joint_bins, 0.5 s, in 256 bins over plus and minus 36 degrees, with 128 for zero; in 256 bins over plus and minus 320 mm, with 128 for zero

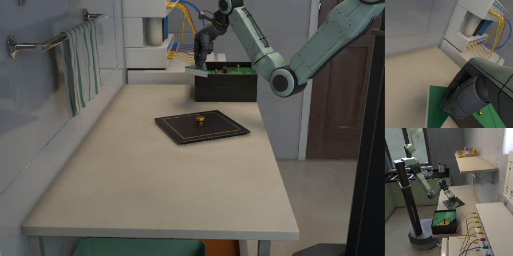R joints 72 33 106 -6 -101 26, 294 -609 981, 21 -2 -98, -11 -99 -1, 1, tips 19 42 148, 22 69 150, 8 54 76, -13 52 67. Torso joints 572. Base. Camera 1129 875 1332, -45 -83 -34, -88 48 0

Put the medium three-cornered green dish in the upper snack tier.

147 164 56 86 152 187 0 128 128 128 128 128 128 128 128 128 128 128 128 128 128 128 128
